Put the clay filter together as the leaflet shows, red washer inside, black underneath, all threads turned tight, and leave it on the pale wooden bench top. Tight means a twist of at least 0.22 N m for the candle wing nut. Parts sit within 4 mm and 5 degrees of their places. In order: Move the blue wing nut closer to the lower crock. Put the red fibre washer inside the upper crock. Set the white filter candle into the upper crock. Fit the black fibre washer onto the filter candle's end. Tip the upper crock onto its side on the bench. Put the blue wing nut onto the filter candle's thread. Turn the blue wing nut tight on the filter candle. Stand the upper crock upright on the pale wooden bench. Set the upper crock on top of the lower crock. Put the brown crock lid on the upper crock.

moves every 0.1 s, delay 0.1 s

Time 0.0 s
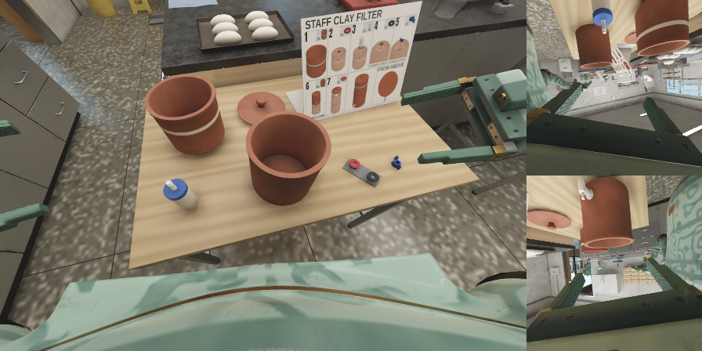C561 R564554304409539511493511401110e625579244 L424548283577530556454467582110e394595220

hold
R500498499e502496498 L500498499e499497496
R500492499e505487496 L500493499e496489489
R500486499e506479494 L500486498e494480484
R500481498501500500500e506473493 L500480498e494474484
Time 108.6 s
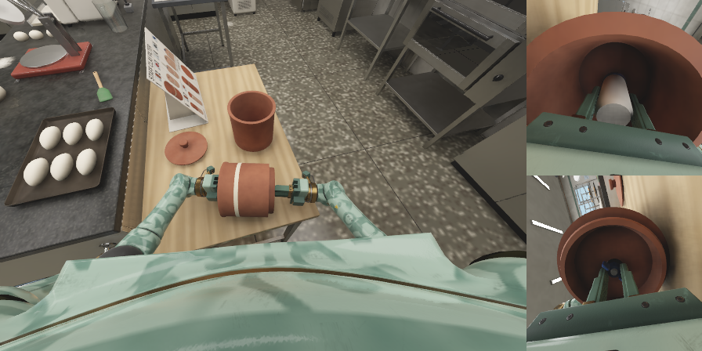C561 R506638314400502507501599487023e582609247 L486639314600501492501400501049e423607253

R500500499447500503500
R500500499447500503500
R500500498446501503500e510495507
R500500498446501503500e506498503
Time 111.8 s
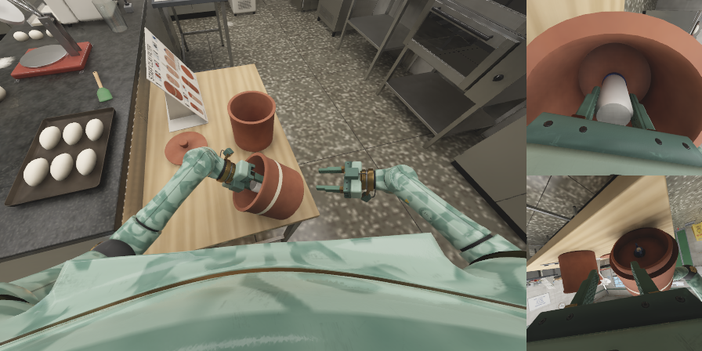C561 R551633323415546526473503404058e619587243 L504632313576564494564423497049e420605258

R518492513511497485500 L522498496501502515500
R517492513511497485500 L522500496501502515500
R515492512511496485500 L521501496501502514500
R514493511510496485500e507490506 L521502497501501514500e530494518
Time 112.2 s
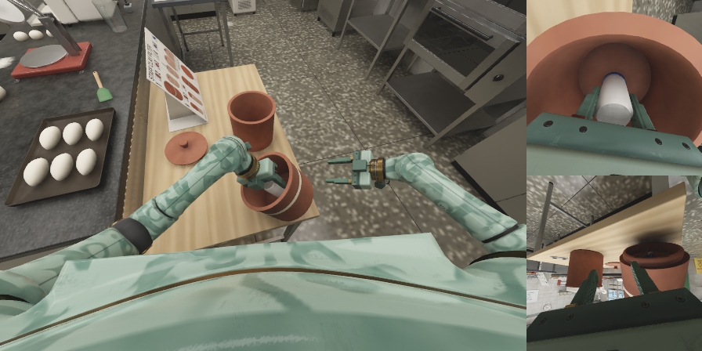C561 R560629330427561532481527406058e625579246 L514631312552585496585448495049e432600272

R514493510509496484500e506491506 L518503497501501514500
R514493510509495484500 L502501498501501514500
R512494509508495484500 L484499500501501514500
R511494508507494484500 L472498502501500514500
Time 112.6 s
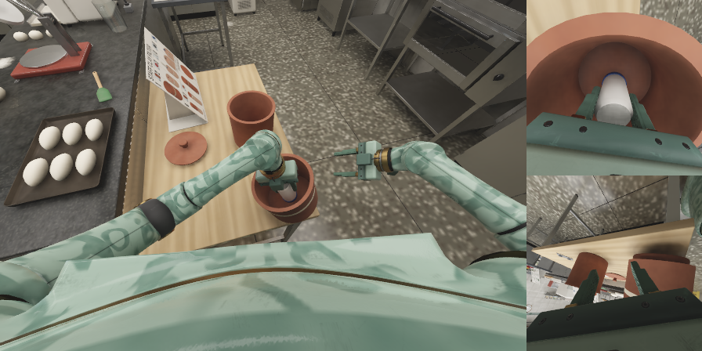C561 R565626334439571536495542409058e626576248 L519633311530595497595469494049e440597278

R511495507507494484500 L471497503501500513500
R512496505507494483500 L470491503502501511500
R512497504506493483500 L470492502502501509500
R511498503506493483500 L472496502501500506500e485498500
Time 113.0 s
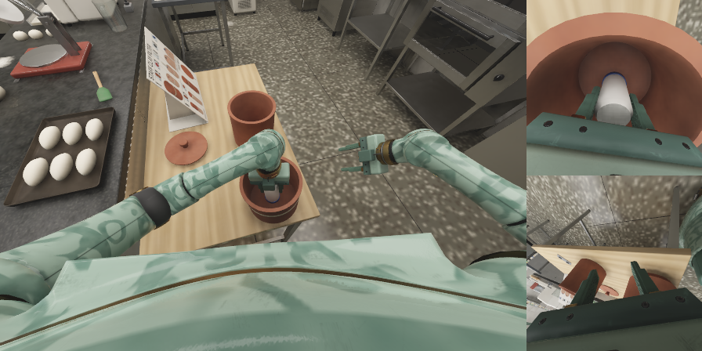C561 R571624337457581539517550415058e628572252 L504634312505600499600495493049e436592284

R510498503505493484500 L475499502500500504500e487501497
R511499501504492484500 L484498501500500503500e490499499
R512500501504492483500 L493497501e495499500
R512501499503492483500 L499497501e497499500
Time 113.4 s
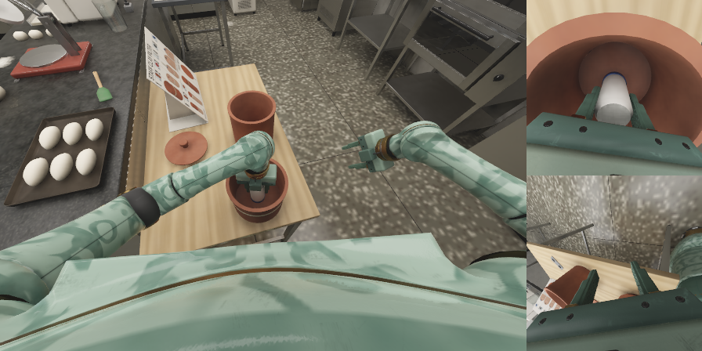C561 R576624338471587541537549421058e629571254 L495636313497600499600503494049e433593282

R512501498502492483500 L500503500501500500521e498499501
R512502497501492483500 L500503499
R513503496501492483500 L500502499
R514503497501492483500
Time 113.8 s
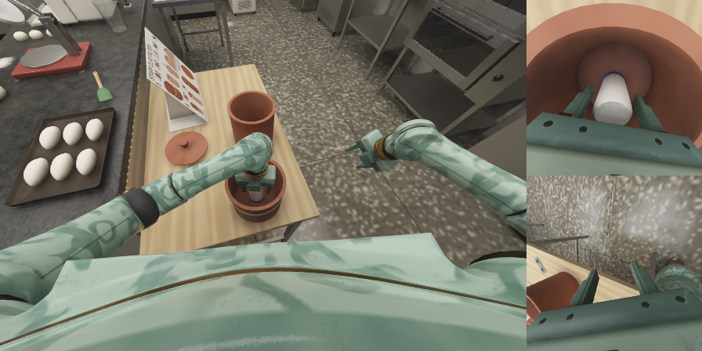C561 R582625338492591541561537430058e628570257 L495638313497600499600503493070e432593282

R514504496500492484500
R516505493499493485500 L499500499
R518505492498494486500
R511504494499496492500
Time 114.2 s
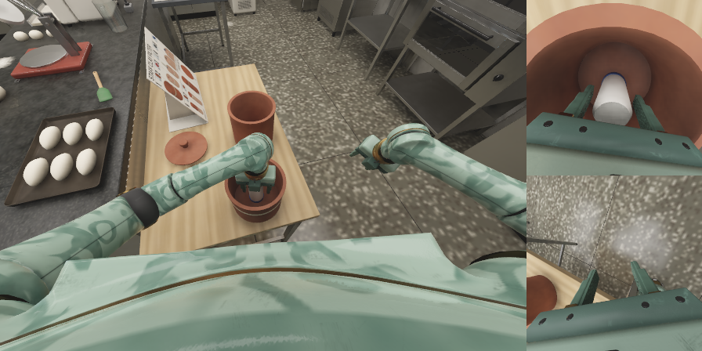C561 R588627336507591541574522437058e629570257 L495638313497600500600503494070e432593282

R504501498
hold
hold
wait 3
R499500500
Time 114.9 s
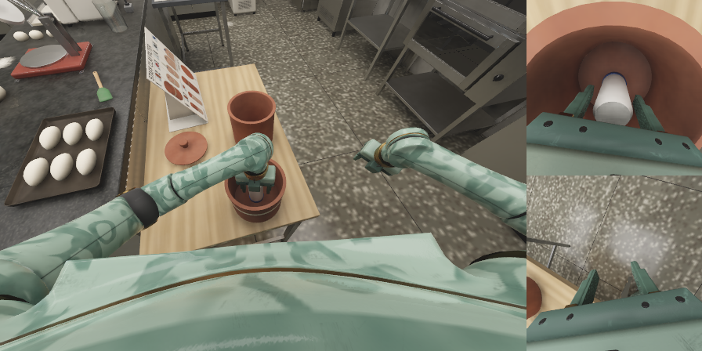C561 R591628335512591541578516440058e629569256 L495638313497600500600503494070e432593282

hold
hold
hold
R484486509499495499497 L500480500
R468474517498490497500 L499460500500500500492
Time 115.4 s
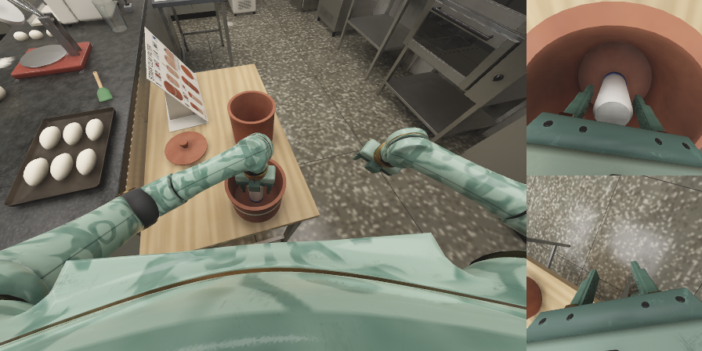C561 R590627335512591540579516440056e627571259 L495637313497600499600503494070e431591284

R460471517498487497497 L497457500503499500500
R457473513499486497494 L495461500506498500484
R454475506499486497500 L488464498510496500500
R453479500499486497497 L480469496513495501492e474472514
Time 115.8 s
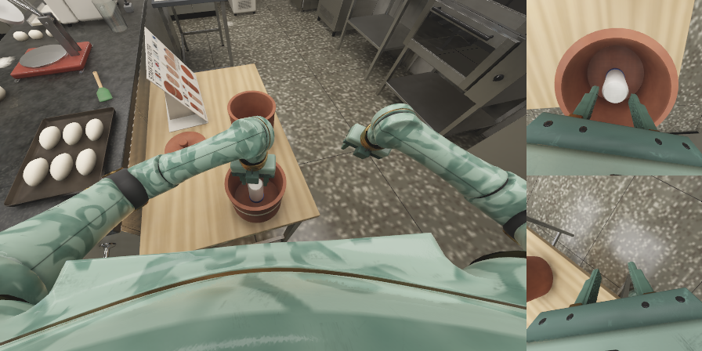C561 R575617341509591540588511454049e621576269 L494621313498600505600503495054e428583291

R452483493499486497500 L472478492514494501500
R451488487499486498500 L467488489515494500500
R452492481499487498500 L464500486515495499500
R454495476499487498500 L465508486513495499500
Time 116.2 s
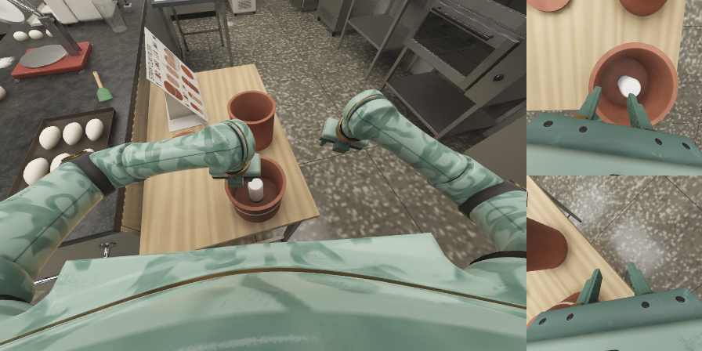C561 R554609339504592540596507474046e610579280 L483611311496596527600503504046e415575293

R457499472500488498500 L478506491508497500500
R459502470500489498500e474512510 L493502497e495505493
R461504468499489498500e472513508
R463506466499490499500
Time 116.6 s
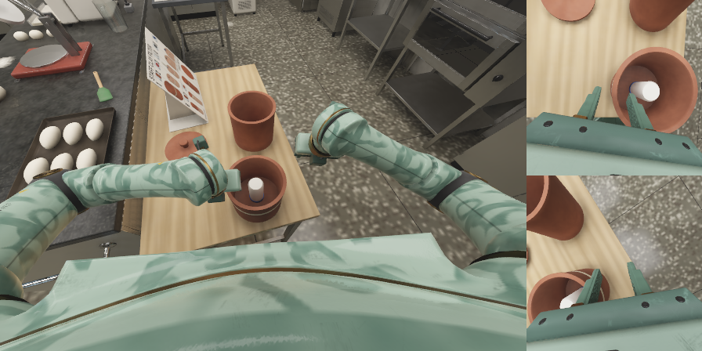C561 R534609328500592540600503493046e599584287 L473613307496592539600501509046e405578285

R463507464500491499500e475505511
R467508466500491498500e477500514
R481505479e485499509
R494502493e496499503
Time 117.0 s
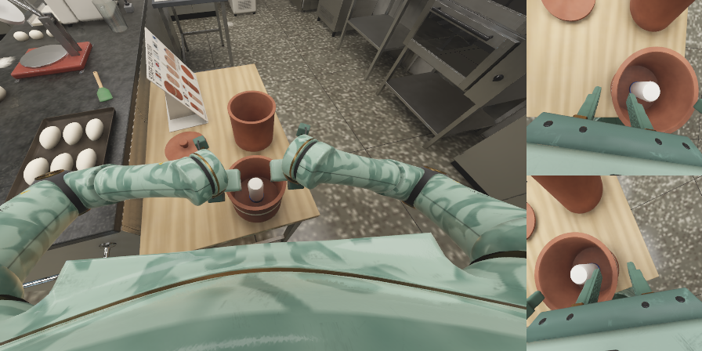C561 R518612313497592540600500507046e587586292 L473613307496592539600501509046e405578285

hold
hold
hold
hold
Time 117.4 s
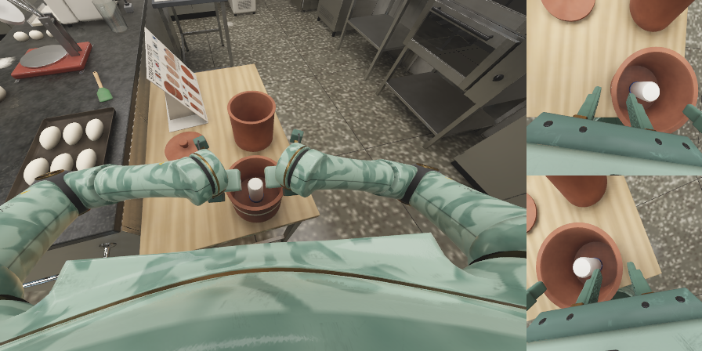C561 R517613311497592539600500508046e586586292 L473613307496592539600501509046e405578285

R506507503500499500500 L500507504500499499500
R510515506 L500515508
R507519507 L501519508501500499500
R502520509 L500520508
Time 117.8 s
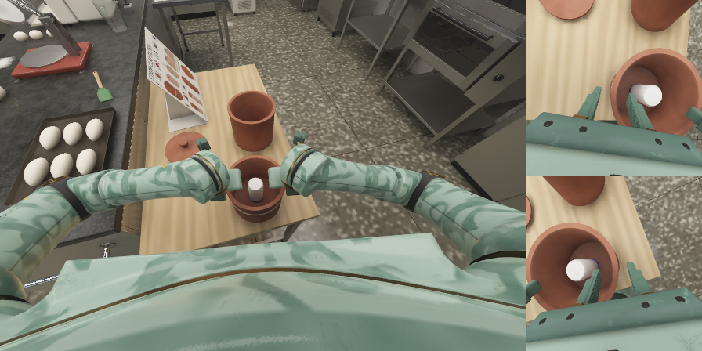C561 R519619313497592539600500509046e590589288 L473619310496592539600500509046e405582282

R499521509 L499521509
R498519508 L499520508
R499513504 L500513505
R500506502 L500505502
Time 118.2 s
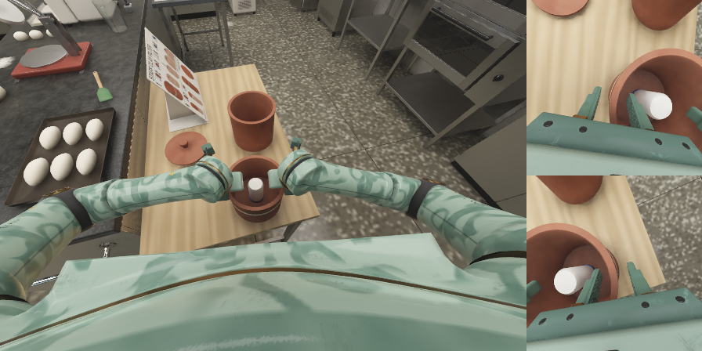C561 R519626317497592539600500509046e590590285 L473627313496592539600500509046e405585279

L500501500
hold
hold
R500499499500500501460 L500500500500500500460
R500499499500500501460 L500500500500500500460
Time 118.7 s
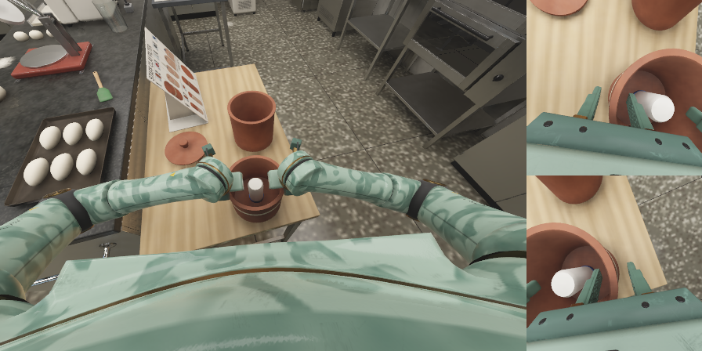C561 R519627317496592539600500509044e591590285 L473627313496592539600500509042e404585278

R500500500500500500460 L500500499500500500460
R501500501500500499484 L500500499500500500487
hold
hold
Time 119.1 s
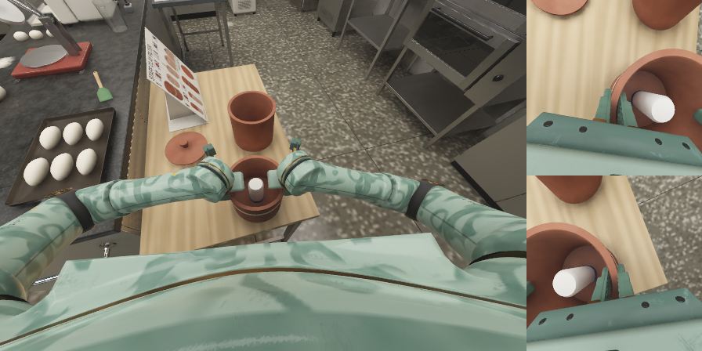C561 R519627317497592539600500508013e590591285 L473627313496592539600501510012e405585278

R506481505501499501500 L504480504
R512462510 L510461509
R518454518 L516453518503501499500
R521459524502498501500 L519457523
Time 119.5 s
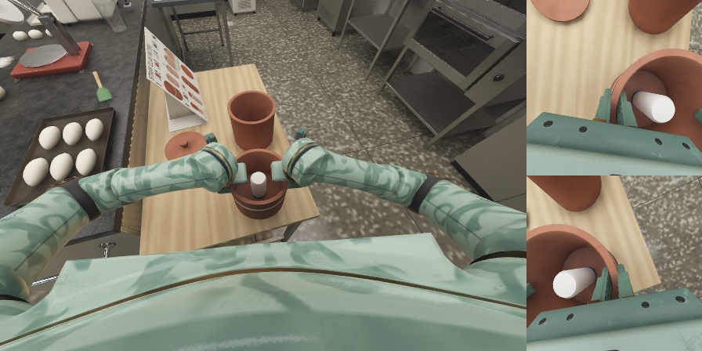C561 R522618319497592538600500508013e591588287 L476618315495593537599501510012e408583283

R521460528 L519459528504501499500
R520461530502498500500 L517459530
R518461532 L515460532
R516461533502499500500 L513459533503501499500e517477518
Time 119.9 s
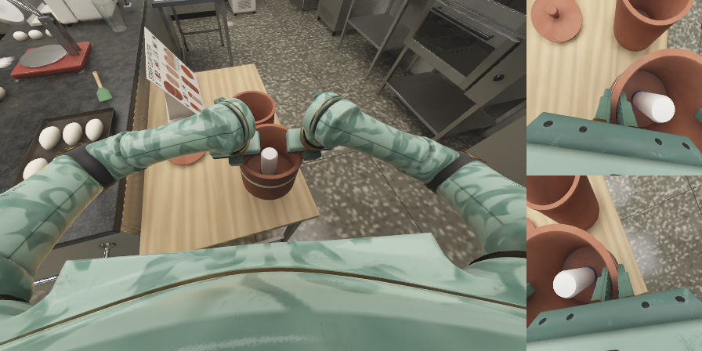C561 R530602331496592539600500509013e598577294 L485602328495592539599501511012e417572295

R513462535 L511460535
R511463536502499500500e499483511 L509461536504501499500
R509464537502498500500e494485512 L506461538
R506465538502498500500e491484514 L504462538
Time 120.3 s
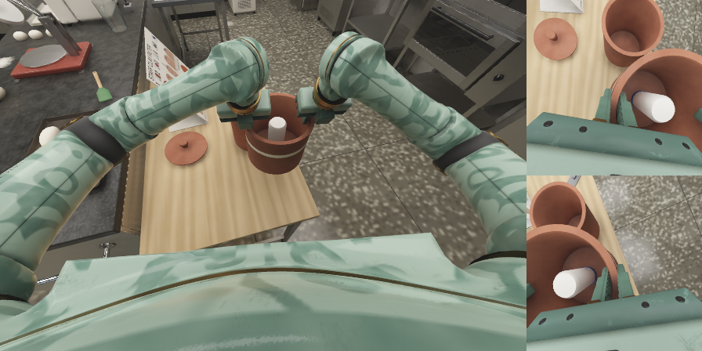C561 R535588347496591541600501508013e598568299 L490588343494591540599502511012e426562303

R503466539e486483516 L501463539503501499500
R500467540502499500500e482484516 L499465540
R497470541e477485516 L496467541503501498500
R494472541502499500500e473485516 L494469542503501499500
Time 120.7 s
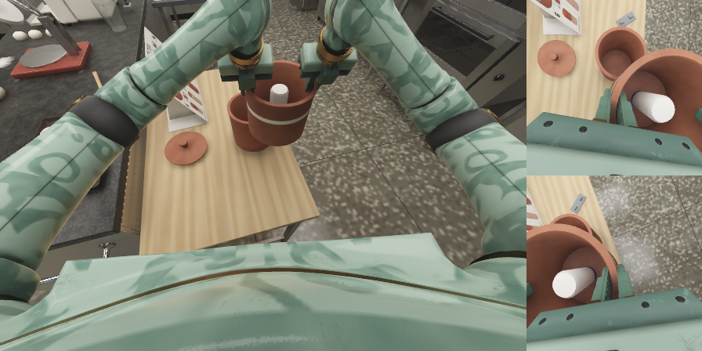C561 R536575365495591542600501509013e592561306 L490575361494591541599502511012e434554306

R491476541e469485515 L491472543503501499500
R488479542502498500500 L488476543503501498500
R484486541503498500500 L484483542
R482496538 L483492539503501499500
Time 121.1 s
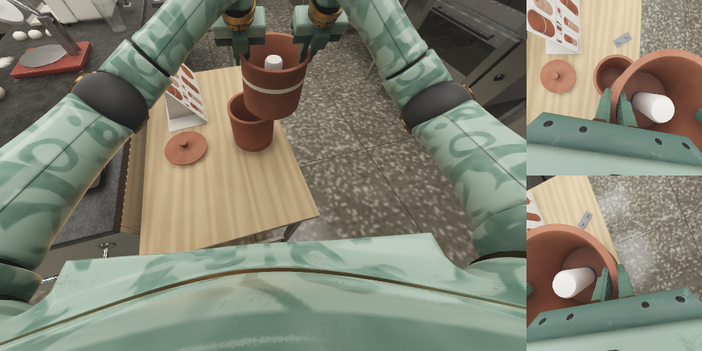C561 R532567385495590543600501509013e577554313 L486568381494590543599502510012e442547308

R484512530 L485508531503500499500
R488523519503498501500 L489519521503500498500
R493516508 L494513509
L499495500
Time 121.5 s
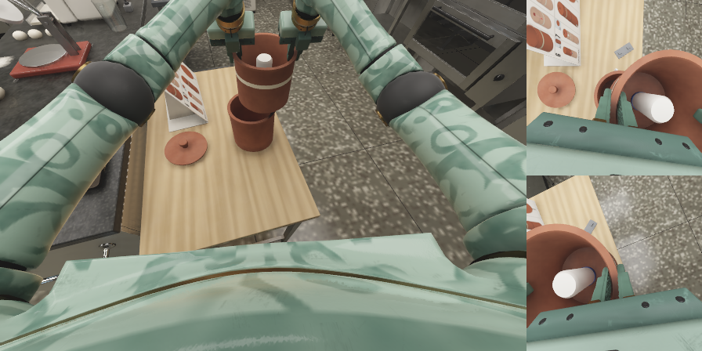C561 R526576398495589545600502508013e565551315 L480576394493589545599503510013e447543308

hold
hold
R500497497
L500494499501501498500
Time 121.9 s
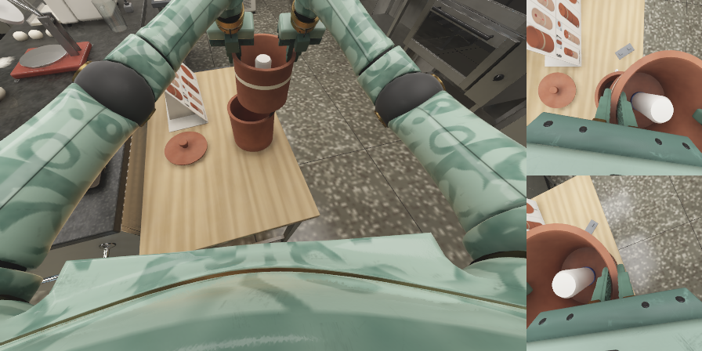C561 R526575398494589545600502509013e564551315 L479575394492589545599503511013e447543309

R500496497
L501493497
R498495496 L499493496
R488497496 L489495496
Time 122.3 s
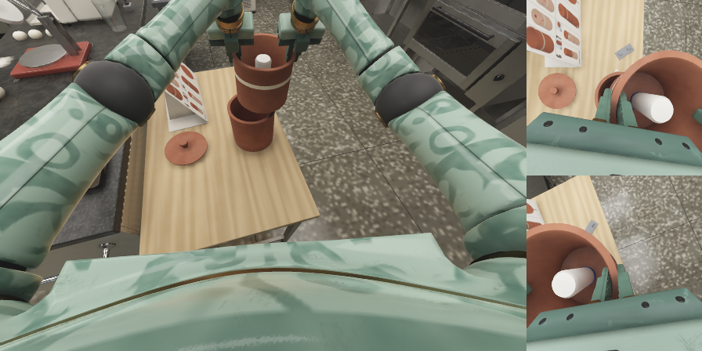C561 R526575398494589545600502509013e565551315 L479575394492589545599503510013e447543309

R478499495 L479497495
R472500493 L473498494
R473499492501499499500 L474498494
R485496493503498497500 L486499494503500496500
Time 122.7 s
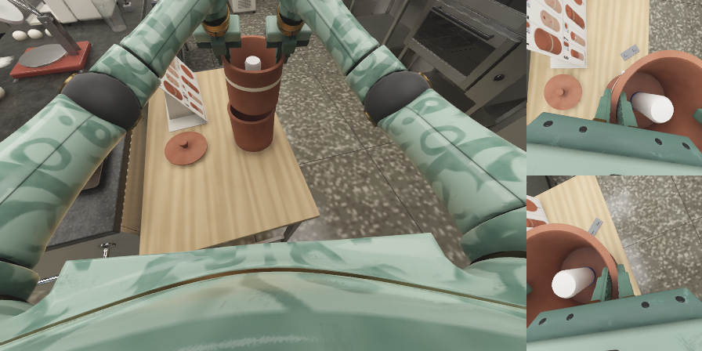C561 R516576397495589545600502509013e559551315 L470576393493589545599503510013e439547308

R498495495505498496500 L499500495505500494500e480512495
R502499496504499498500 L504502496504500495500e487509496
R501503496 L503503496e494506498
R500502494 L501501495500500498500e496504498
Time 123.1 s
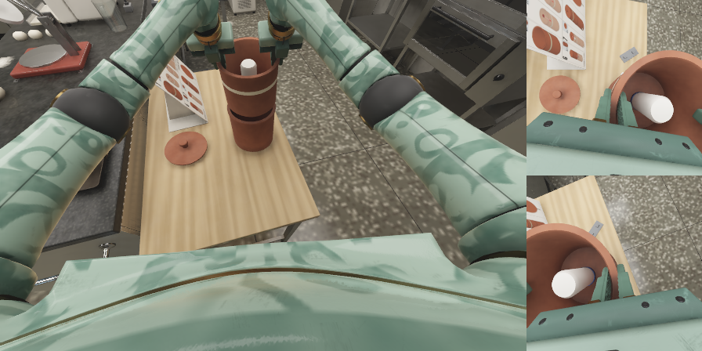C561 R514577396498587549600497509013e557552315 L468579392496587549599498510013e431551307

R499500492499499499500 L500499493500500498500e496504498
R500499492499498499500 L501497492500500498500e496503498
R500499493499498500500 L501497494499500498500e497501499
R500500498497499500500 L501498499498501498500e502497501
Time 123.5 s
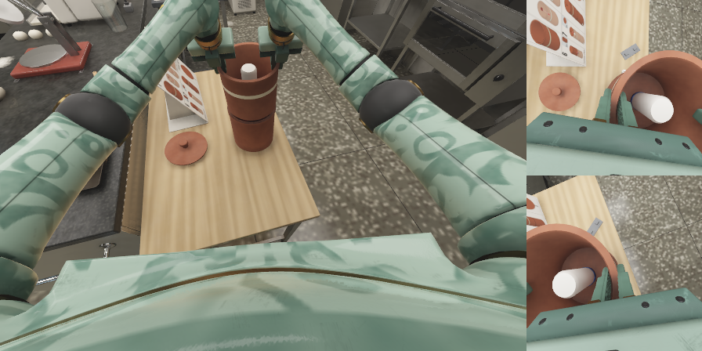C561 R514579395498588548600497509013e558554315 L468581390497588547599498510013e431553306

R500501502496499499500 L501499503497501498500e507493503
R500502503496499499500 L501500504497500497500
R500502502497498499500 L501499503498500497500
R500501500498498500500 L501498501499500498500
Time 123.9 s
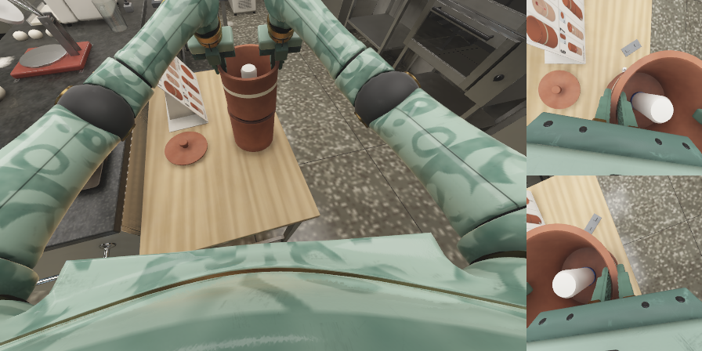C561 R514580397499590543600497508013e555551315 L468582392498591542599498510013e434550307

hold
hold
hold
R500505499 L501501500501500499500
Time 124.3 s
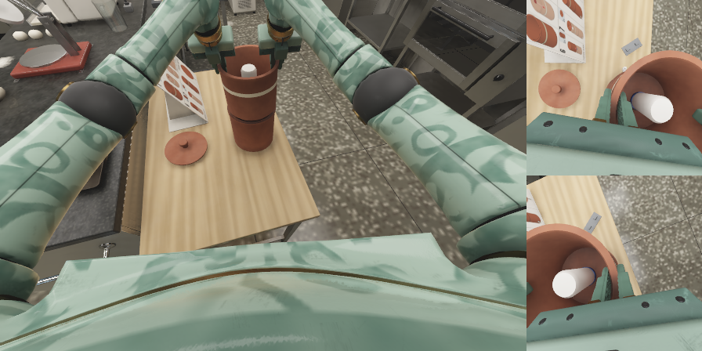C561 R514581397499591542600498509013e553549315 L468582393498591541599498510013e436549308

R500511500500498501500 L500505501501500500500
R500515500500498502500 L500507501501500501500
R500517499499498502500 L500507500
R500517498 L501507500
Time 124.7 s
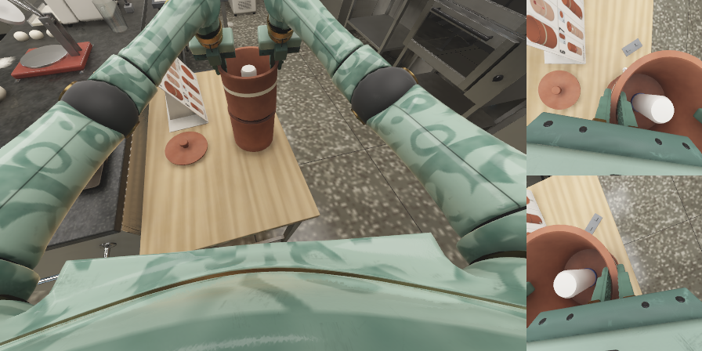C561 R514582399498590543600498509013e552549316 L467584394498591541599498510013e437549309

R501515498 L501506500500500502500
hold
hold
R500500496503498502500 L500496497504500501500
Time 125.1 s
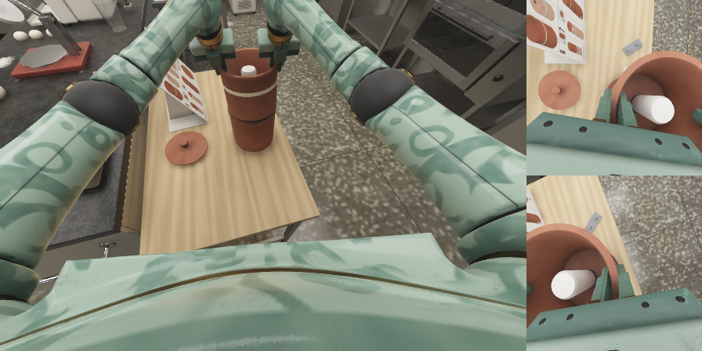C561 R514583399498591542600499509013e552549316 L467584394497591541599499510013e437549308

R499491495507498502500 L500487496508500500500
R499482494509498501500 L500481495509500500500
R500477493508498500500 L500477494508501499500
R499485494 L499485495
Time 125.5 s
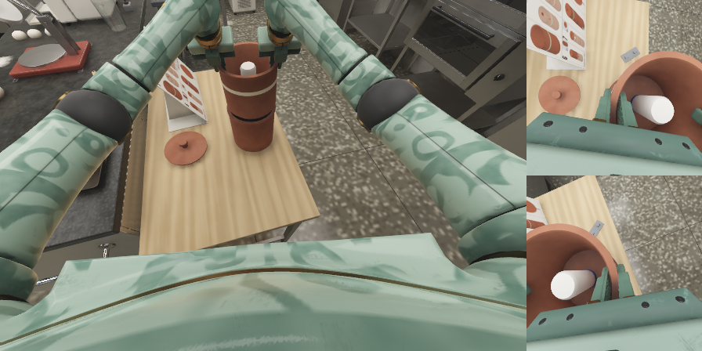C561 R513579397497586551600498508013e557553314 L467580393496586550599499511013e432552306

R499498495 L500498497502501499500
R499503495 L500502497
R500501494 L500500495500501499500
R500498492499498501500 L501497493
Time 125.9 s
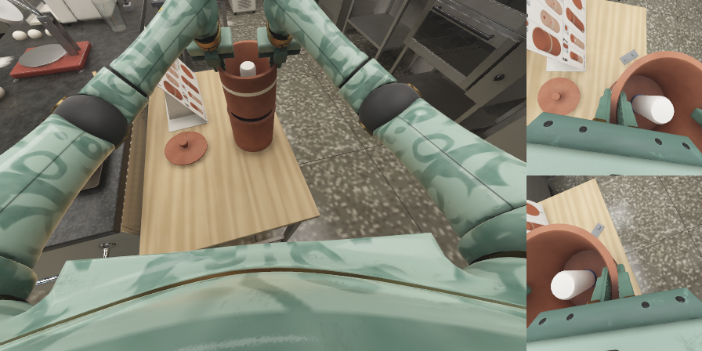C561 R513580396498585552600498508013e558555314 L467580392496585552599498510013e430554305

R500498492499498500500 L501496493500500499500
R500499497497498500500 L500498499498501499500
R499500502496498500500 L500499504497501499500
R499500504496498500500 L500498505497500499500
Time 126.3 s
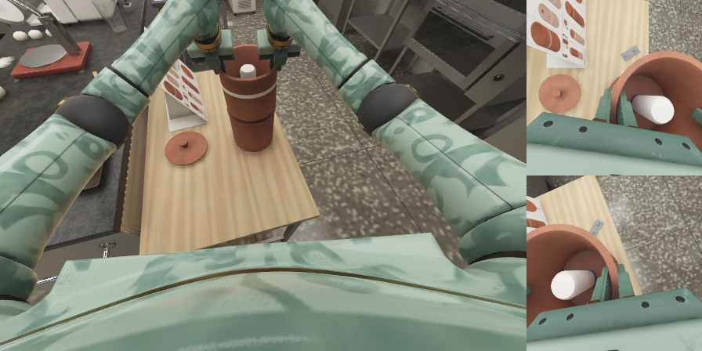C561 R513581396498587548600498508013e557554314 L467582392496588548599499510013e432553306

R499500503497498500500 L500498504498500499500
L500498501
R499497498500498500500
hold
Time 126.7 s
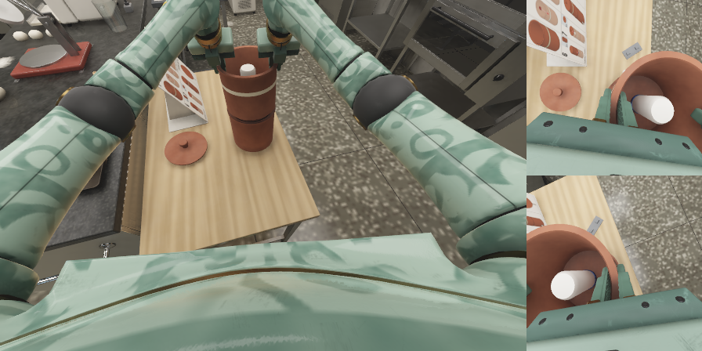C561 R513582398498589546600499508013e554552315 L467582393496589545599499511013e434551307

hold
R500492496504498500500 L501492498505501499500
R501487495507498501500 L501487496508500499500
R501483493507497501500 L501483494509500499500
R501484492507497501500 L502484493508500499500
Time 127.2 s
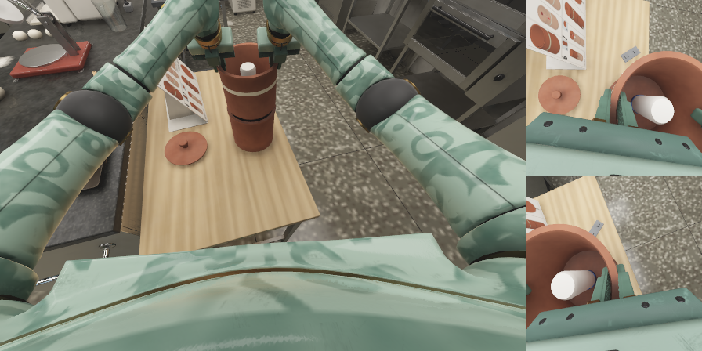C561 R513580397498586550600498508013e557554314 L467581393496587550599499511013e432553306

R500492494 L501492494
R500501495 L500500496
R500503495 L500502496
R500501493499498500500 L500500494501501499500
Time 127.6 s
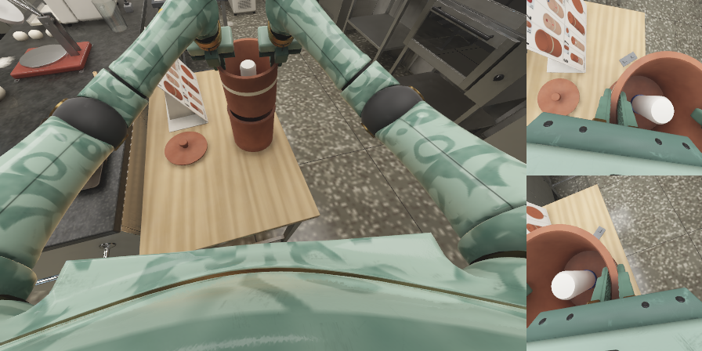C561 R514578396497583555600498509013e560556314 L467579391495584555599498511013e429555306

R500498491 L501497493500501499500
R500498492499498500500 L500497494500501499500
R500500498497498500500 L500498499499500499500
R499501502495498500500 L500499503497500499500
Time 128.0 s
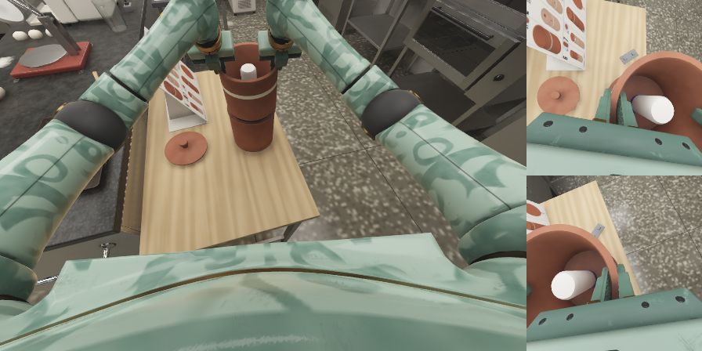C561 R514580394497584554600498508013e560557314 L467581390496585553599498511013e429556305

R499501503496498500500 L500499505497501499500
R499500502497498500500 L500499504499501498500
R499499500
L500497500502500499500
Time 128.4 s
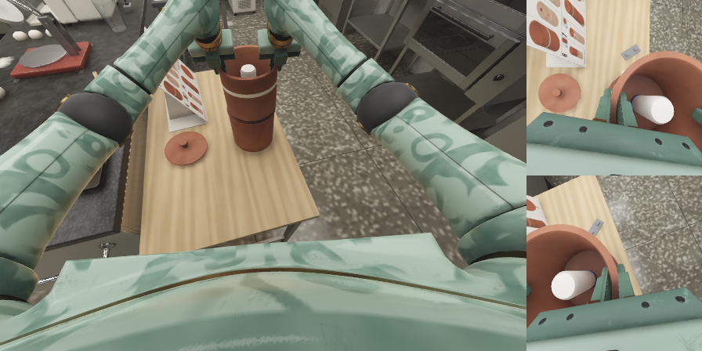C561 R513581397497588548600498509013e556554315 L467582392496588547599499511013e432553307

hold
hold
R499492498 L500491499
R499486498 L500485499
